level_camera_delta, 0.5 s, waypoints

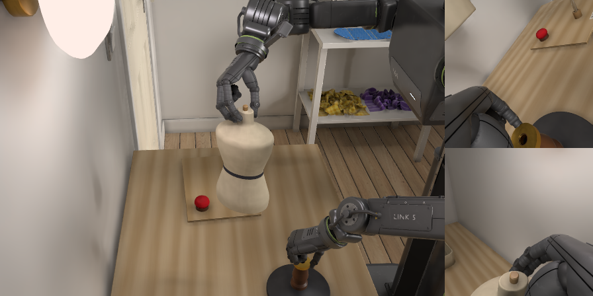R 42 453 748, 25 82 -52, -90 0 -43, 22, tips 13 22 104, 20 55 105, 6 58 105, -9 36 47, -18 35 43. L 171 777 673, 0 100 0, 94 0 -34, 17, tips 14 -18 105, 13 -58 105, 5 -38 53, -9 -36 47, -18 -35 42. Base. Camera 880, 0 58 82, 100 0 0

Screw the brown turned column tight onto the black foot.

R499500500500500500485t502513496i499493498m500494498r500500500l501500501 L510499501500500500485t500499499i501501500m500500500r500500500l500500500 B500500500
